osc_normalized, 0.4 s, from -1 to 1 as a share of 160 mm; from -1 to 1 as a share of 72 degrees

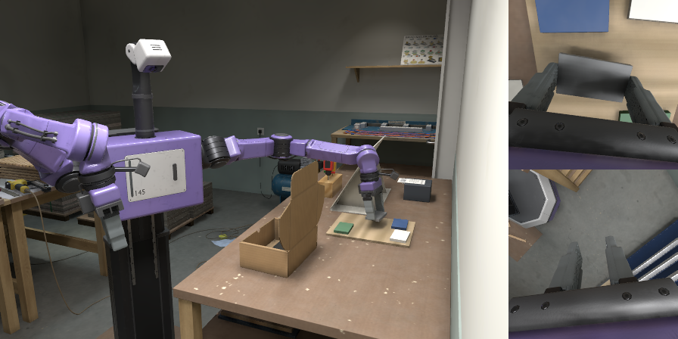R 555 -261 241, 1 17 -99, 100 -7 0, 34. L 430 720 55, 20 8 -98, 34 -94 0, 89. Base. Camera 1372 -485 574, -80 56 -23, 58 82 -1

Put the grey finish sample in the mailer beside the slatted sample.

[0.000, 0.000, 0.000, 0.000, 0.000, 0.000, 0.29, -0.313, -0.592, 0.206, 0.000, 0.001, -0.525, -0.77, 0.000, 0.000, 0.000]
